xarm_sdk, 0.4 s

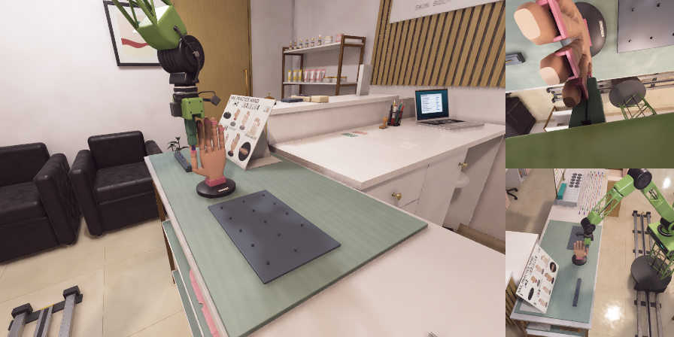R 858 4 176, 0 0 -100, -38 -93 0, 0. Base. Camera 399 -492 362, 79 49 -37, 52 -85 -3
arm.set_servo_cartesian([857.6, 3.6, 175.9, 179.9, 0.0, -22.3])
arm.set_gripper_position(4)
base.move(0.0, 0.0, 0.0)

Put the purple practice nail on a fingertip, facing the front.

arm.set_servo_cartesian([857.5, 2.6, 171.9, 179.9, 0.0, -22.3])
arm.set_gripper_position(0)
base.move(-0.1, -0.1, 0.0)
